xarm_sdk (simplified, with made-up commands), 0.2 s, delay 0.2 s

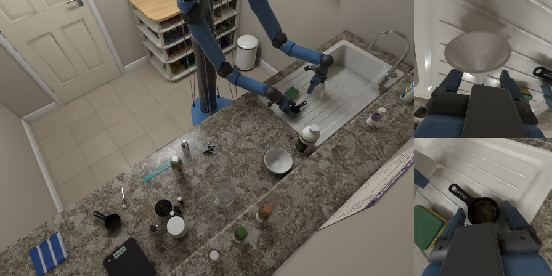R 689 92 23, 55 54 -64, 70 -71 0, 88. L 652 315 41, 0 0 -100, 17 -99 0, 84. Base. Camera 1099 -867 1215, -43 29 -86, 61 79 -4
right.set_servo_cartesian([689.4, 91.6, 23.2, 180.0, -50.3, 44.7])
right.set_gripper_position(799)
left.set_servo_cartesian([651.6, 314.7, 41.0, -179.8, 0.1, 9.6])
left.set_gripper_position(764)
base.move(0.0, 0.0, 0.0)

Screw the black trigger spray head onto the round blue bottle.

right.set_servo_cartesian([689.7, 91.7, 23.7, 180.0, -50.3, 44.7])
right.set_gripper_position(835)
left.set_gripper_position(836)
base.move(0.0, -0.1, 0.0)
